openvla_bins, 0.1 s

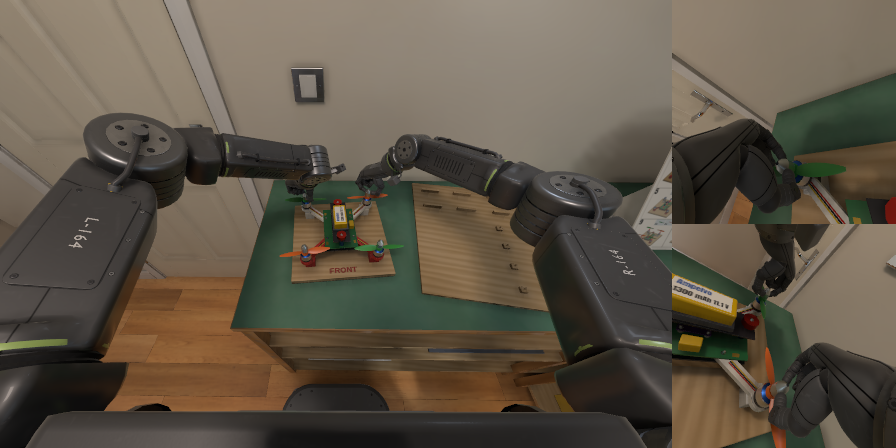R 99 -95 693, 2 65 76, -83 -41 37, 5, tips 14 25 90, 15 50 91, 6 36 60, -8 34 54, -18 33 48. L -94 -81 683, 0 64 76, 59 62 -52, 6, tips 15 -25 90, 15 -50 91, 5 -36 61, -9 -34 55, -18 -33 49. Base. Head 0 50. Camera 563, 0 -64 -77

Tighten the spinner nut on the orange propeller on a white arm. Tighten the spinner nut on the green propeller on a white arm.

128 129 128 127 150 155 0 128 130 127 128 126 127 128 128 127 128 128 128 128 128 127 128 128 128 128 152 157 0 128 128 128 128 128 128 128 128 127 128 128 128 128 128 128 128 128 128 128 128
